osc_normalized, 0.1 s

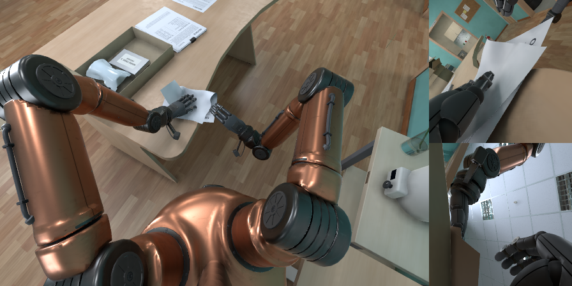R 459 -140 770, 90 37 -22, 1 50 87, 54, tips 13 6 104, 18 72 105, 3 73 106, -10 73 102. L 512 -15 720, 17 -16 -97, -68 70 -23, 26, tips 47 -87 62, 23 -121 80, 2 -130 84, -15 -122 82. Camera 40 -16 1401, 43 -12 -90, -26 -97 0

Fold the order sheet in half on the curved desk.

[0.014, 0.005, -0.021, 0.188, 0.118, -0.013, -0.35, 0.000, 0.000, 0.000, 0.000, 0.000, 0.000, 0.000, 0.000, 0.000, 0.000, 0.000, 0.000, 0.000, 0.000, 0.000, 0.000, 0.000, 0.000, 0.74, 0.000, 0.000, 0.000, 0.000, 0.000, 0.000, 0.000, 0.000, 0.000, 0.000, 0.000, 0.000]
